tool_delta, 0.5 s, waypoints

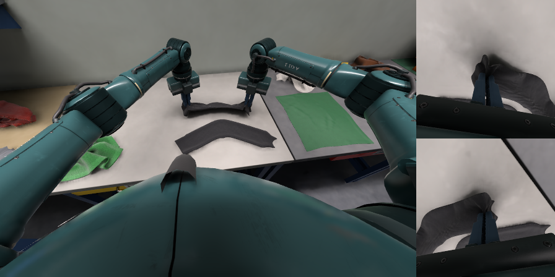R 170 431 487, 0 100 0, 92 0 -40, 3. L -91 430 487, 0 100 0, 88 0 48, 4. Base. Head -8 55. Camera 1295, 0 82 57, 100 0 0

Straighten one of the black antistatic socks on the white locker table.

R461518469500500502498 L443482471500499502503 B499500500
